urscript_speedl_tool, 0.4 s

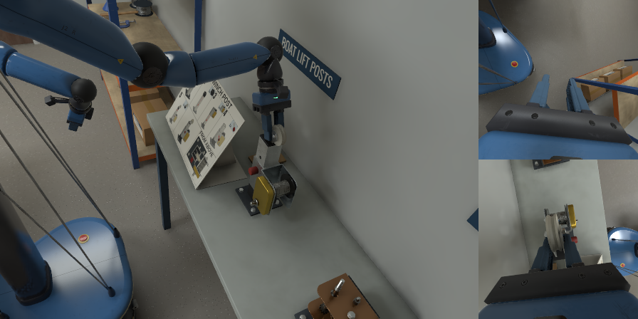R 158 598 745, 19 91 -38, -90 0 -43, 25. L -516 808 986, -42 85 32, 0 -36 93, 36. Base. Camera 883, 7 69 73, 99 -10 0

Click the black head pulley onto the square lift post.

speedl(in_tool([-0.008, 0.002, 0.020, 0.00, 0.00, 0.00]), a=5) # right
rq_move(255) # right
speedl(in_tool([0.000, 0.000, 0.000, 0.00, 0.00, 0.00]), a=5) # left
rq_move(158) # left
set_base([0.000, 0.000, 0.000])
